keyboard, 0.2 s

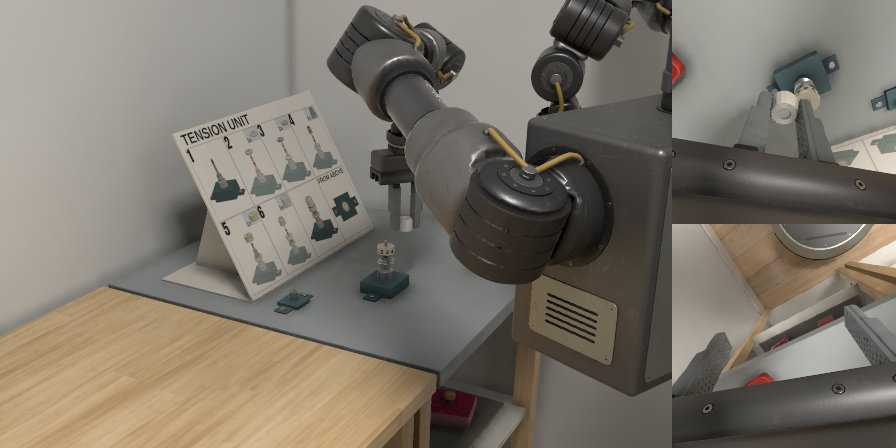R 346 446 1336, 14 99 -2, -73 9 -67, 110. L 118 515 1492, 0 100 1, -94 0 -35, 25. Camera 637, 0 33 94, 100 -1 0

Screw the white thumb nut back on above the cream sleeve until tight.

L> a21 f3 s3 q4 x8
